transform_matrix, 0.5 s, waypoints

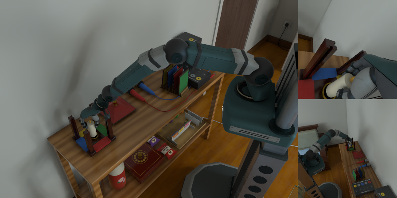R 746 240 112, 2 -1 -100, 94 33 2, 28, tips 15 24 124, 24 67 125, 6 67 125. Camera 180 909 1052, 26 -69 -68, -94 -35 -1
matrix: -0.332 0.943 0.025 0.746 0.943 0.332 -0.009 0.240 -0.016 0.021 -1.000 0.112; gripper: 0.028; thumb: 0.015 0.024 0.124; index: 0.024 0.067 0.125; middle: 0.006 0.067 0.125

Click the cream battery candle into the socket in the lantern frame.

matrix: -0.326 0.945 0.023 0.746 0.945 0.326 -0.006 0.239 -0.013 0.020 -1.000 0.100; gripper: 0.013; thumb: 0.018 0.052 0.115; index: 0.022 0.053 0.121; middle: 0.005 0.053 0.120
